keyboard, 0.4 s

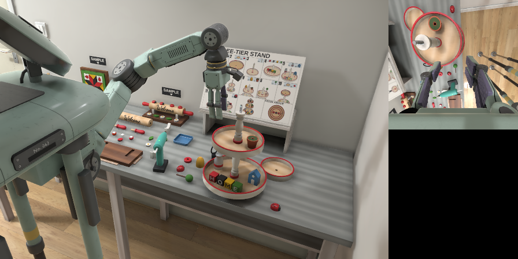R 95 458 958, 12 99 -1, -49 5 -87, 55. Base. Camera 816, 1 49 87, 100 -1 0

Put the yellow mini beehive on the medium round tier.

> a35 f71 w55 i1 q10 j4
